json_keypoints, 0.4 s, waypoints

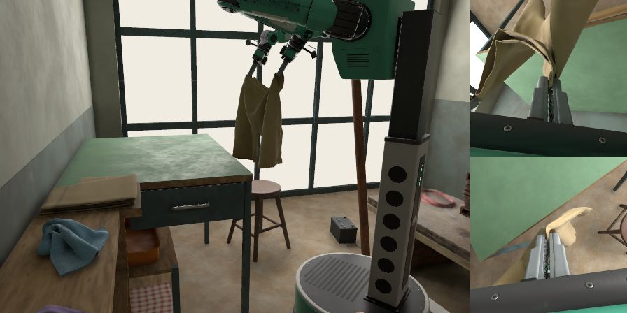R 668 -19 1198, 31 36 -88, 52 -84 -16, 4. L 432 69 1208, 52 4 -85, -35 92 -17, 3. Base. Camera -439 1445 1225, 61 -75 -25, -77 -64 1
{"right": {"points": [630.9, -61.6, 1303.5, 661.4, -8.7, 1199.5, 673.8, -28.8, 1195.7]}, "left": {"points": [369.5, 63.8, 1310.8, 427.5, 79.7, 1206.3, 435.7, 58.1, 1210.2]}, "base": [0.0, 0.0, 0.000]}

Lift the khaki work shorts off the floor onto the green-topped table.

{"right": {"points": [643.5, -66.1, 1424.6, 677.1, -8.7, 1323.9, 689.1, -30.6, 1318.6]}, "left": {"points": [417.0, 165.0, 1430.3, 477.1, 165.6, 1326.0, 481.6, 146.6, 1330.4]}, "base": [0.0, -0.1, 0.000]}
